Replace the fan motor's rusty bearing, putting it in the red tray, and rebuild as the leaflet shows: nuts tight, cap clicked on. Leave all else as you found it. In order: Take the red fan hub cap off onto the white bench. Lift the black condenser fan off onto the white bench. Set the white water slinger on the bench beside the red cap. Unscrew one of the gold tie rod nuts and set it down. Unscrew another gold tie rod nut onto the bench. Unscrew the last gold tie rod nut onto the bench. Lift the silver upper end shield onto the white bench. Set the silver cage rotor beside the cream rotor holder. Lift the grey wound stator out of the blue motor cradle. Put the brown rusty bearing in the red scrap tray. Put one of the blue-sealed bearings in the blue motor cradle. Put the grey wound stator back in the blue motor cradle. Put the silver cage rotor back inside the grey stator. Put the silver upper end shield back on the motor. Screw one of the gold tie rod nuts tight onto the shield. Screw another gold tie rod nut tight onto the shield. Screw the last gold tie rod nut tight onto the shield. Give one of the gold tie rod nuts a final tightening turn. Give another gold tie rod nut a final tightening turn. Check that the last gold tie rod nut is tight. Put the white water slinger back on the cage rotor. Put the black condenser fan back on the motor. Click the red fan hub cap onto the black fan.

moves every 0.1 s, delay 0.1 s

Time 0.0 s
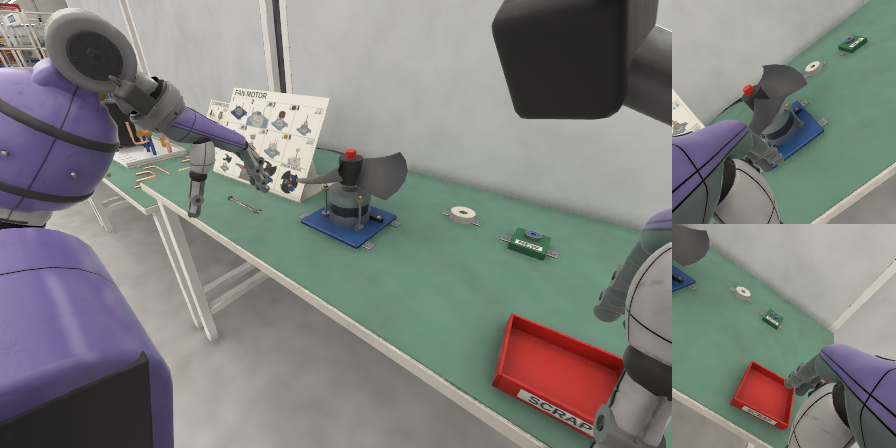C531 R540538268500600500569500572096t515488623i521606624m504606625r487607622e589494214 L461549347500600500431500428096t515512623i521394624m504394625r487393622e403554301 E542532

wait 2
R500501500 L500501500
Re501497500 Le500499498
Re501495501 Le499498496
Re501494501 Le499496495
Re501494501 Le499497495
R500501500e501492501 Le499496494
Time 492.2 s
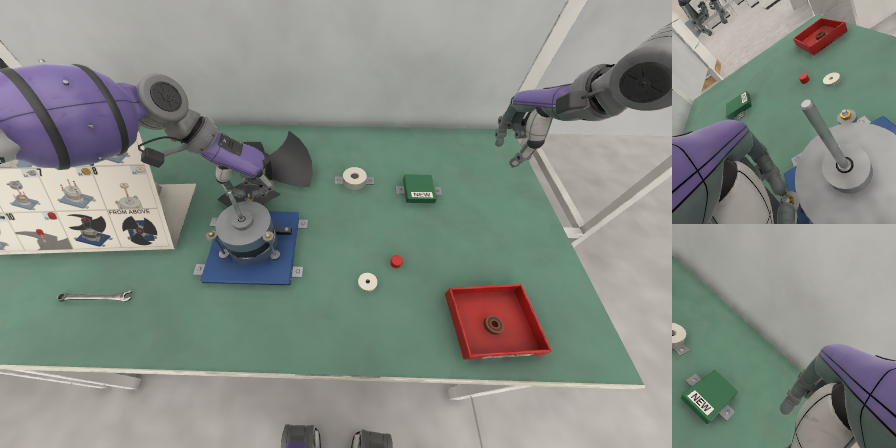C555 R578581343500600500487500599022t515521624i515573626m507543574r490540566e618536253 L458610343495600498400495498006t519469607i518439608m507456566r490458558e399537288 E504555

Lm500501507r500501505
Li500500499m500500506r500501505
Lr500501505
Lm500500502
Lr500501502
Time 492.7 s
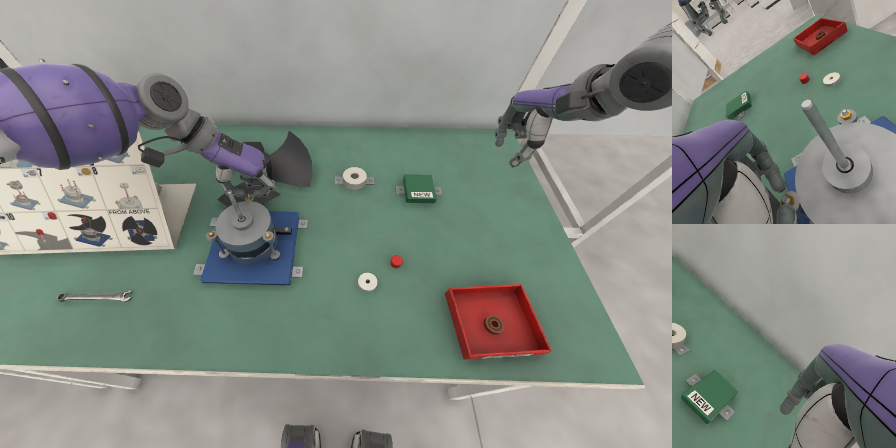C555 R578581343500600500487500599022t515521624i515573626m507543574r490540566e618536253 L458610343495600498400495498006t518469607i518438608m507457574r490460566e399537288 E504555

Lm500500501
hold
L500497499i499499500
L500490499
L500478499
L500466499
L498455498
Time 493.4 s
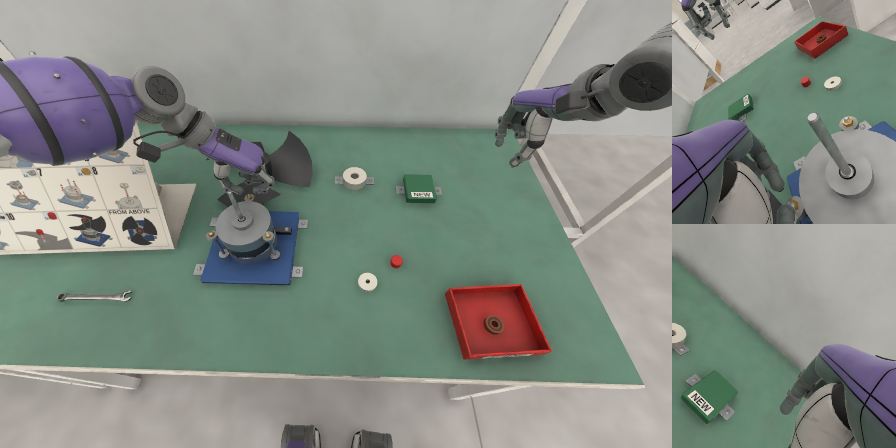C555 R578581343500600500487500599022t515521624i515573626m507543574r490540566e618536253 L458603342495600498400495498007t518469607i518437608m507457574r490460566e397533287 E504555

L495449493500501500500e490477492
L488454484500502500500
L478469470499503500500
L471490462499504500500
L470512461499504500500
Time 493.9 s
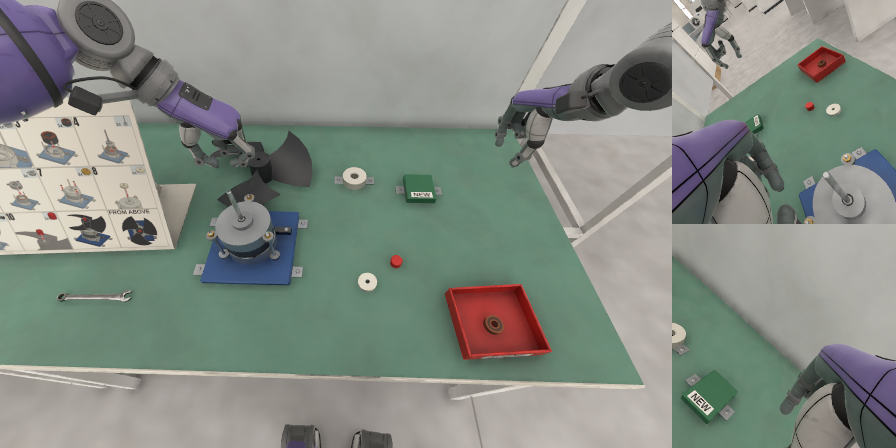C555 R578582343500600500487500599022t515521624i515573626m507543574r490540566e617536253 L451583334495600499400495501007t518469607i518437608m507457574r490460566e387526276 E504555

L477529469499504500500
L487538482
L495536494
L499528499
L500516500e502501503
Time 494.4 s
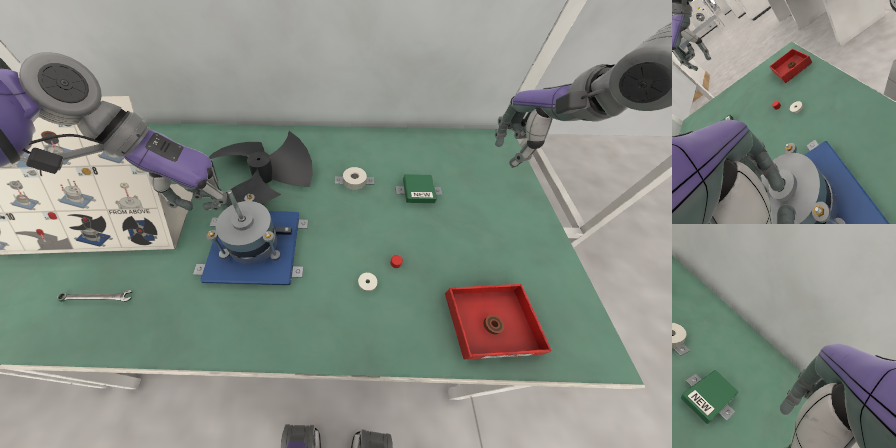C555 R578582343500600500487500599022t515521624i515573626m507543574r490540566e618536253 L443597323495600498400495505007t518469607i518437608m507457574r490460566e383531269 E504555

L500508500
hold
hold
hold
L501507497
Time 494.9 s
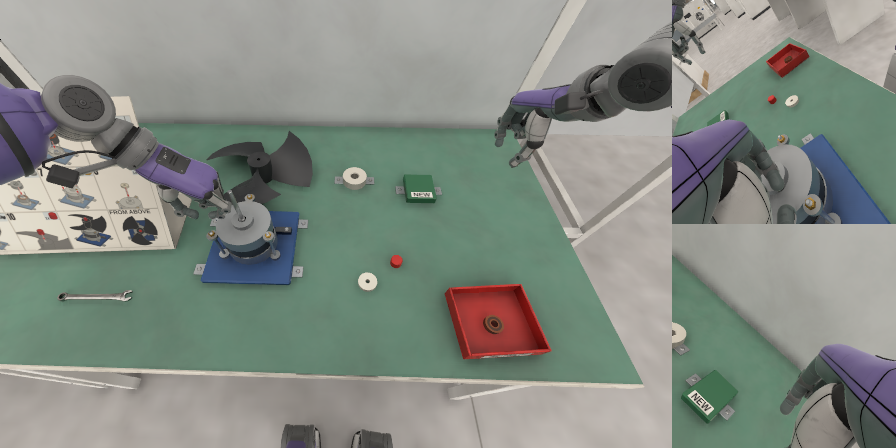C555 R578582343500600500487500599022t515521624i515573626m507543574r490540566e618536254 L443601323495600498400495505007t518469607i518437608m507457574r490460566e383531270 E504555

L502514494
L502518493
L502517494
L501514496
L501510499
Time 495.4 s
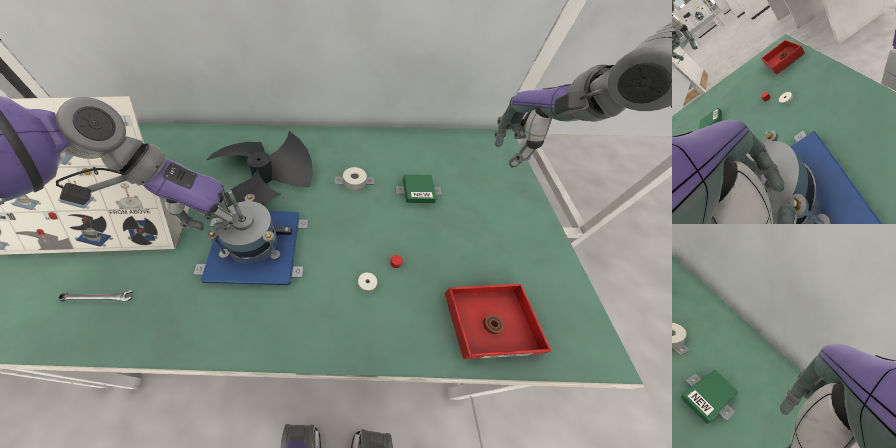C555 R578582343500600500487500599022t515521624i515573626m507543574r490540566e618536254 L444608320495600498400495505007t518469607i518437608m507457574r490460566e384533269 E504555

L500506500
hold
hold
hold
Lt499495499i500505500
hold
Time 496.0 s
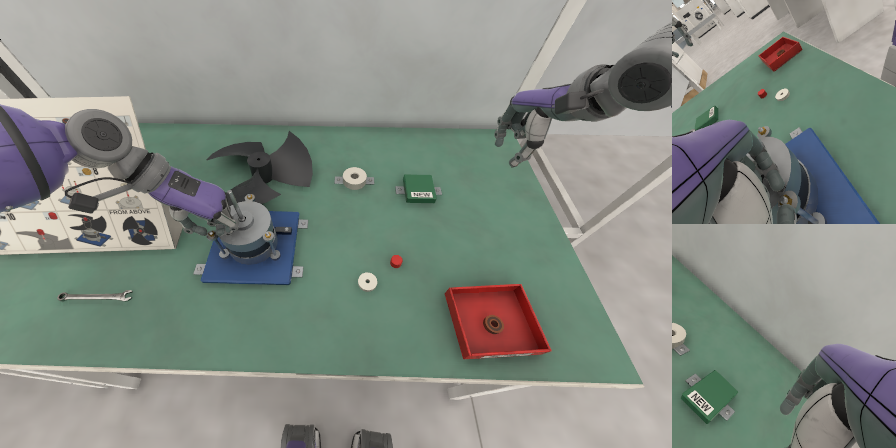C555 R578582343500600500487500599022t515521624i515573626m507543574r490540566e618536254 L444610320495600498400495505005t518468607i518438608m507457574r490460566e384534270 E504555

Li501505500
Lt500498500i501505500
Lt500503500i500505500
L500500500500501500500t500504500i500505500
Lt501495497i501507496m500500499r500500499
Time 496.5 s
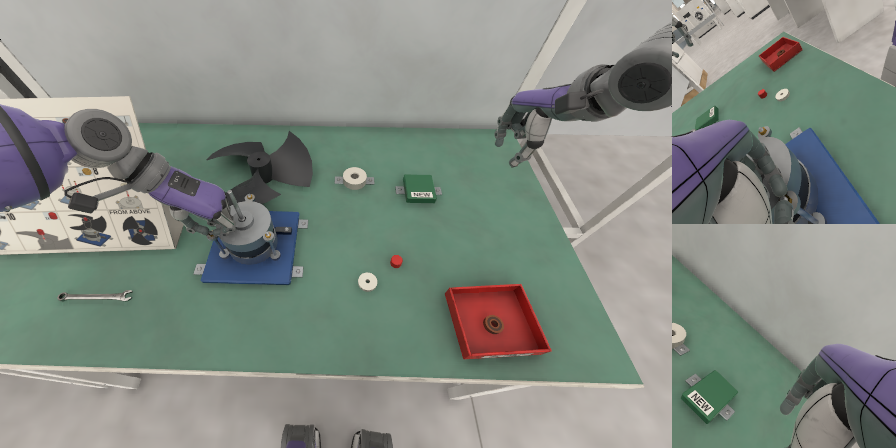C555 R578582343500600500487500599022t515521624i515573626m507543574r490540566e618536254 L444610320495600498400495505000t517466606i519444609m507457574r490460566e384534270 E504555

Lt502485492i503513490m500500497r500500497
Lt503479488i505518485m500500497
L499501500t503480488m500500497r500500497
L499501500500501500500t503479487i505521484m500500497r500500497
L499501500500502500500m500500497r500500497
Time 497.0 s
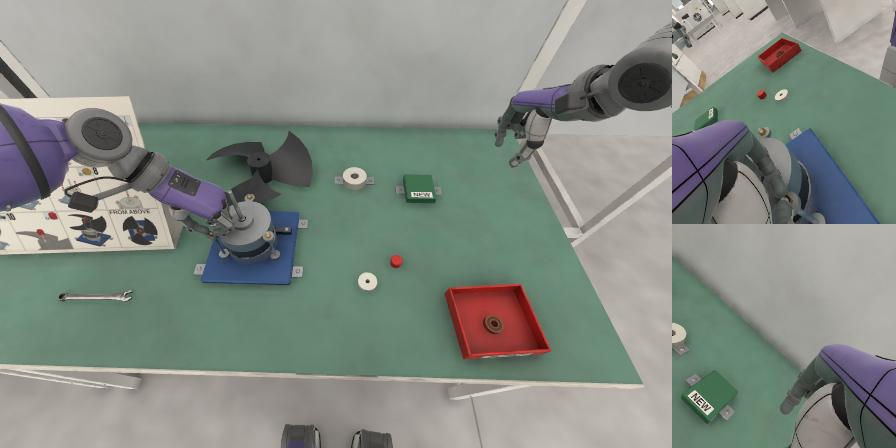C555 R578582343500600500487500599022t515521624i515573626m507543574r490540566e617536254 L444610320495600499400495506000t518465606i518444609m507456570r490460562e384534270 E504555

L500501500500507500500m500500497r500500497
L500501500500513500500m500500497r500499497
L500501500500517500500
L500501499500519500500m500500497r500499498
L500502499500519500500
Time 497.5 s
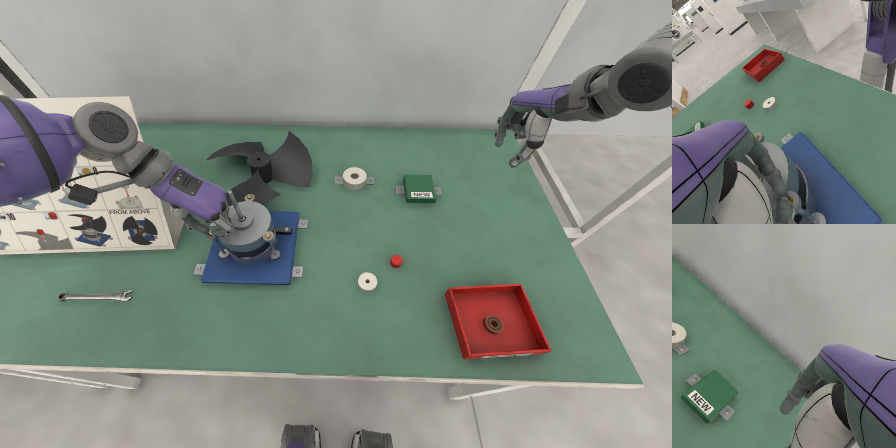C555 R578582343500600500487500599022t515521624i515573626m507543574r490540566e617536254 L444610320495600500404495529000t519464606i518444609m507456565r490459558e386535274 E504555

L500502499500518500500e508499513
L500502499500515500500m500499499r499499499
L500501499499513500500
L500501499499512500500
L500502499500511500500
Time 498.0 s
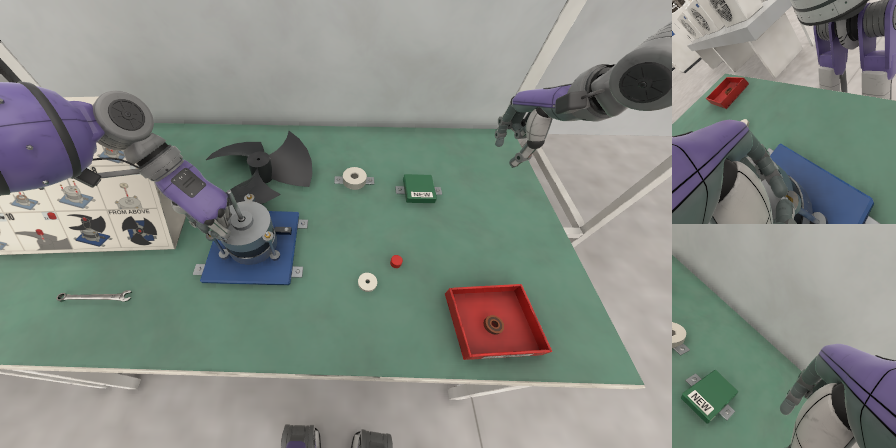C555 R578581343500600500487500599022t515521624i515573626m507543574r490540566e618536253 L444609320495600501414495551000t519464606i518444609m507456563r489458556e390535279 E504555

L500502499500511500500
L500502499500512501500
L500502499500512501500
L500501499500511500500
L499501499500511500500
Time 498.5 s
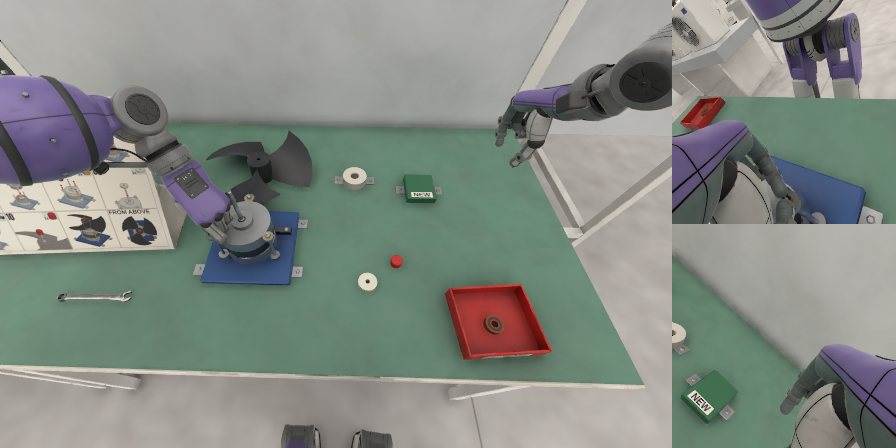C555 R578581343500600500487500599022t515521624i515573626m507543574r490540566e618536253 L444609320495600502426495568000t519464606i518444609m507455563r489458556e393535282 E504555

L499502499500512500500
L499502499500512500500
L499502499500511500500
L499502499500511500500
L499502499500512500500
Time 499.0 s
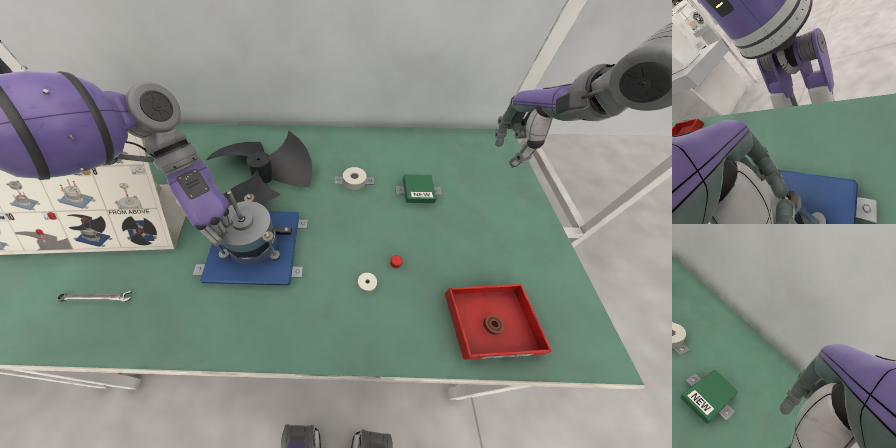C555 R578581343500600500487500599022t515521624i515573626m507543574r490540566e617536253 L444609320496600503441495581000t519464606i518444609m507455563r489458556e396536285 E504555

L499502499500512500500e506497507
L499502499500512500500
L499502499500512501500
L499502499500512501500
L499502499500512500500
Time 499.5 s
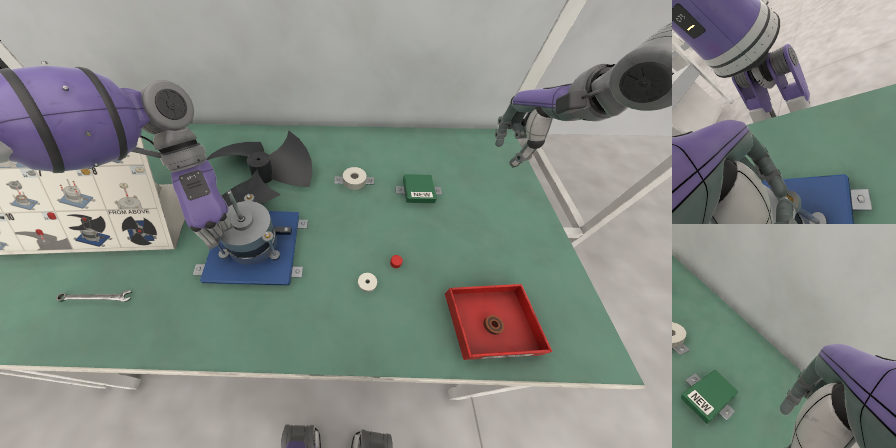C555 R578581343500600500487500599022t515521624i515573626m507543574r490540566e617536253 L444609319496600504461495592000t519465606i518444609m507455563r489458556e399535288 E504555

L499502499500512500500
L499502499500512500500t500479486m500499499r500499500
L499502499500511500500
L499502499500510500500
L499502499500508500500
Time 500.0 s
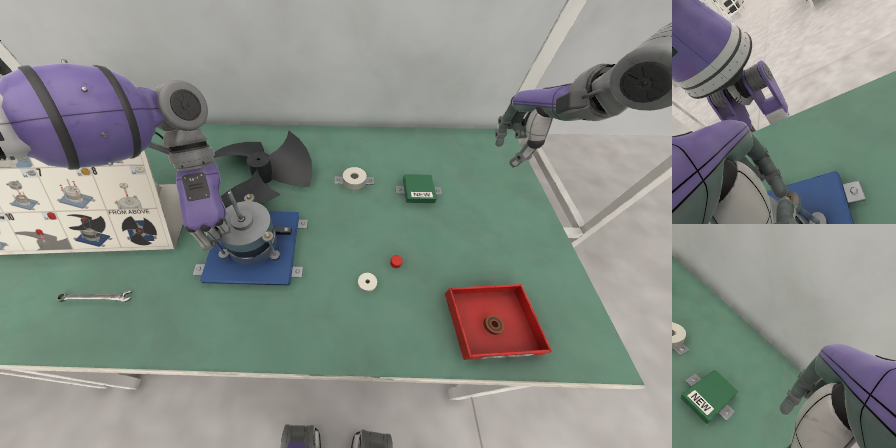C555 R578581343500600500487500599022t515521624i515573626m507543574r490540566e617536253 L444609319498600505478495597000t519465606i518444609m507455562r489457556e401535290 E504555

hold
hold
L500500500500500500500
hold
hold
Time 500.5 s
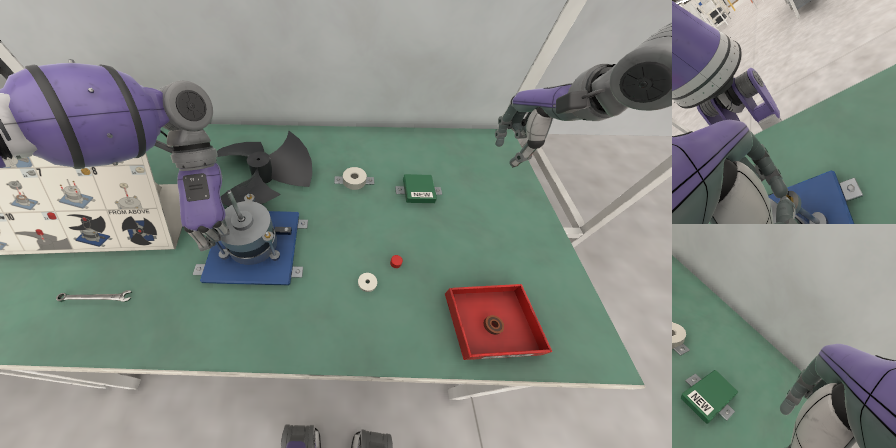C555 R578581343500600500487500599022t515521624i515573626m507543574r490540566e618536253 L444609319498600505483495598000t519465606i518444609m507455562r489457556e401535290 E504555

hold
Lt499482488i504519486
Lt500492496i502509495
Lt500501500i500499500
hold
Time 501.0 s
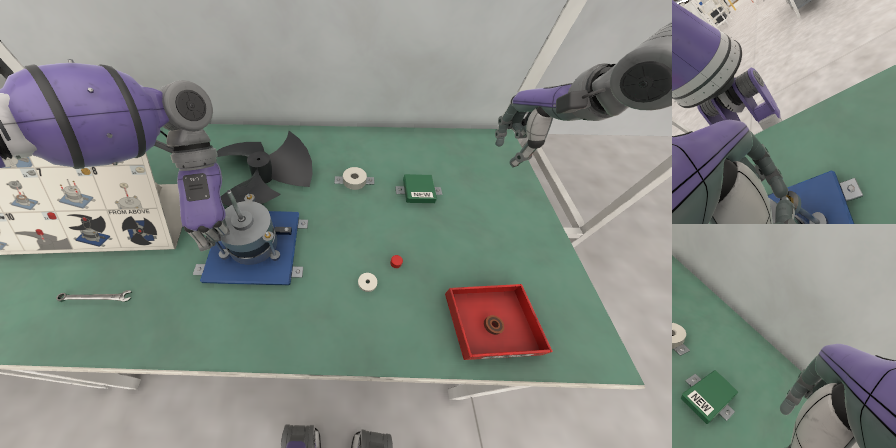C555 R578581343500600500487500599022t515521624i515573626m507543574r490540566e618536253 L444609319498600505483495598001t519465606i519444609m507455562r489457556e401535290 E504555

Lt500502500i499498500
Lt500503500i499497500
Lt500505501i499494500m500501502r500501501
Lt500503500i500495499m500502506r500501505
Lt500501500i500497499m500502507r501503506
Lt499499499m499501507r501502507
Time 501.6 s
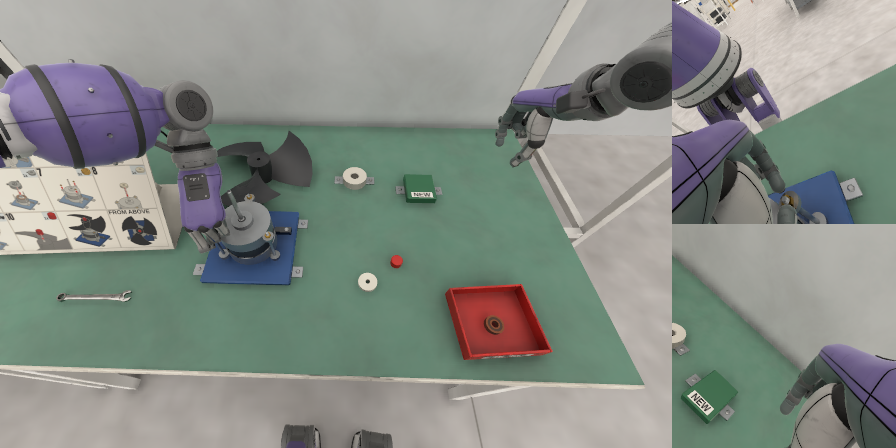C555 R578581343500600500487500599022t515521624i515573626m507543574r490540566e618536253 L444609319498600505483495598007t518469607i518438608m507457568r490459561e402535290 E504555

Lt499499500m499500506
Lr500500503
hold
hold
L499494500500501500500t500501500
L499486499500500501500
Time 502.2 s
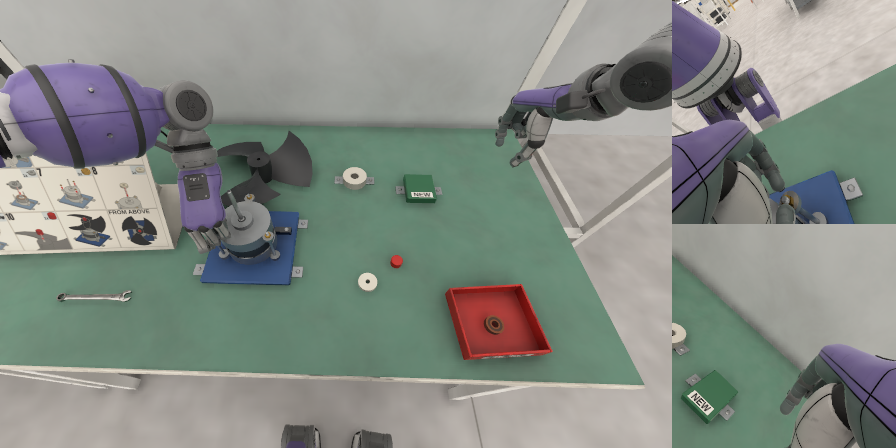C555 R578581343500600500487500599022t515521624i515573626m507543574r490540566e618536253 L444609319498600505483495598006t518469607i518437608m506457574r490460566e401535290 E504555

L501479498500494500500
L503477495500486500500
L505485492500475500500
L507494489500465500500
L508500487499460500500e478498476
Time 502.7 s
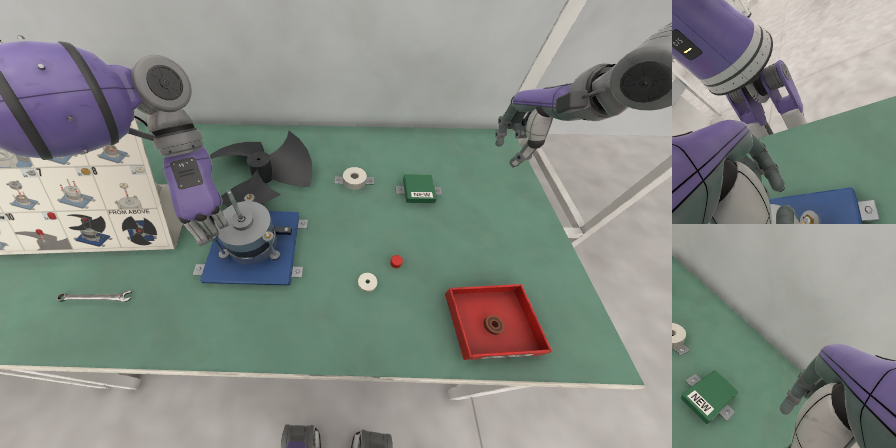C555 R578581343500600500487500599022t515521624i515573626m507543574r490540566e618536253 L446600315495600504446494584007t517469607i518437608m506457574r490460566e395532284 E504555

L509500487500458499500e477496472
L509500487500458499500e477496469
L509500487500458499500
L508501489500459499500
L509500491500458499500
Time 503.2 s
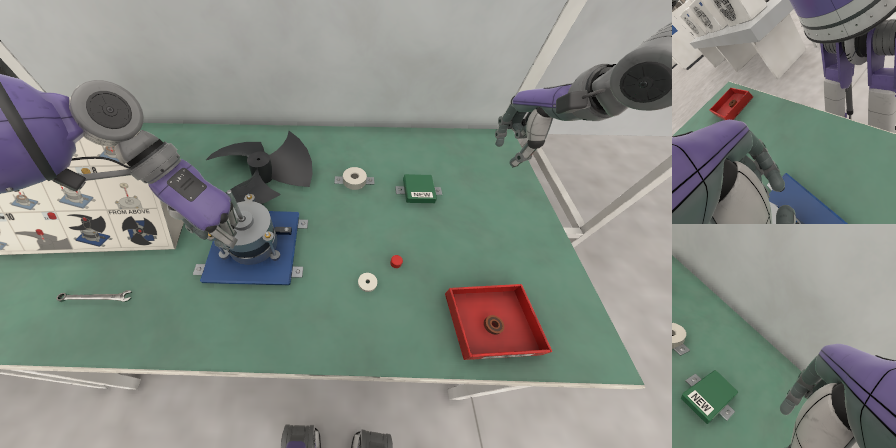C555 R578581343500600500487500599022t515521624i515573626m507543574r490540566e618536253 L451600309494600500405494531007t517469607i518437608m506457574r490460566e383531269 E504555

L510500493500458500500
L510501495500458500500
L510500499500459499500
L510500501501461499500
L510500503500462500500
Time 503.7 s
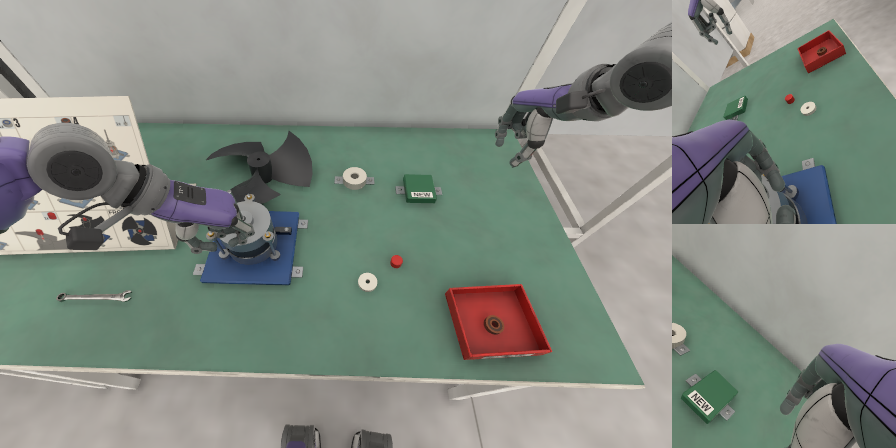C555 R578581343500600500487500599022t515521624i515573626m507543574r490540566e618536253 L456600307496600496412494453007t517469607i518437608m506457574r490460566e378530259 E504555

L510501505500462500500
L511500508500462500500
L512500510501460499500
L512499512501458500500
L511500513501458500500
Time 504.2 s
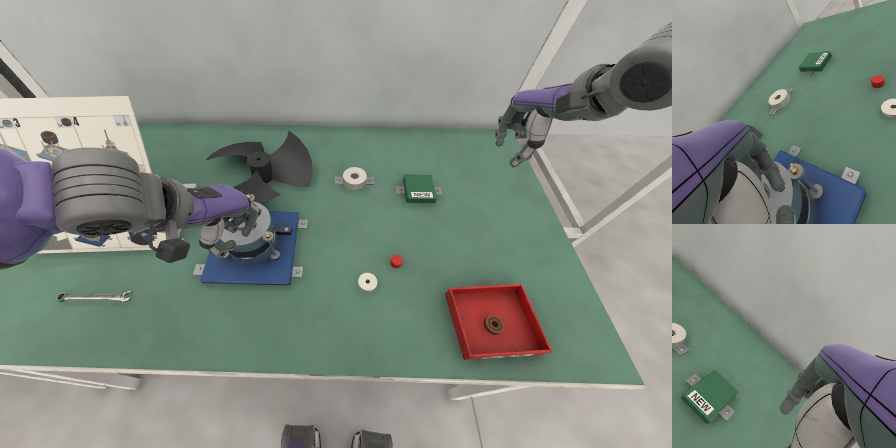C555 R578581343500600500487500599022t515521624i515573626m507543574r490540566e618536253 L462600312500600494464494407007t517469607i518437608m506457574r490460566e382534266 E504555

L510500512501462500500
L509500509500466500500
L507500507500475501500e521509528
L505501505500482501500
L503500503500490501500
